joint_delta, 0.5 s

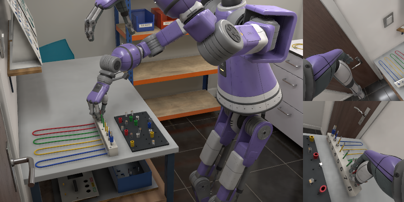R joints 51 40 -48 92 53 -56 0, 516 -150 45, 0 0 -100, 81 59 0, 2, tips 14 38 124, 24 56 125, 6 54 125, -10 43 56. L joints 110 37 -48 85 63 -108 35, 536 209 497, 0 0 -100, -100 0 0, 96, tips 15 12 123, 21 -106 124, 4 -106 125, -13 -107 122. Torso joints 516. Base. Camera 765 1156 773, -31 -84 -45, -94 35 -1

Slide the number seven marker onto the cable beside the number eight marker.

R504503502509502489505505t500497500i500503500m500503500r500500500 L501500500501500499500500 B500500500
